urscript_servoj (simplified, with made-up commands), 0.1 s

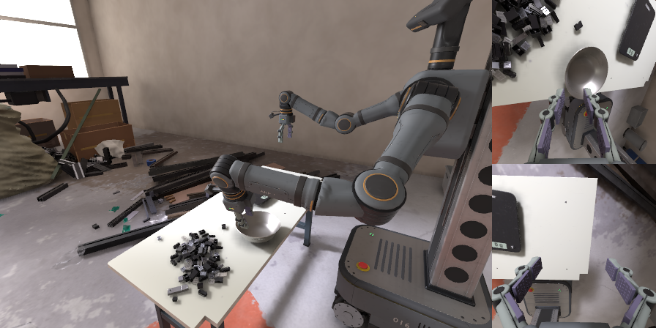R joints 56 0 59 0 -115 0, 641 -216 212, 0 0 -100, 0 -100 0, 106. L joints 12 56 79 84 -95 4, 470 430 135, 8 -47 -88, 15 -86 48, 34. Torso joints 353. Camera 113 950 553, 53 -77 -35, -83 -56 -2
right: servoj([0.9787, 0.0001, 1.0249, -0.0009, -2.0021, -0.0003])
right: rq_move(0)
left: servoj([0.2120, 0.9810, 1.3857, 1.4607, -1.6509, 0.0641])
left: rq_move(172)
set_torso([0.353])

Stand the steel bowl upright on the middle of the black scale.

right: servoj([0.9812, -0.0005, 1.0251, -0.0013, -2.0051, -0.0001])
left: servoj([0.2130, 0.9826, 1.3860, 1.4620, -1.6516, 0.0648])
set_torso([0.327])
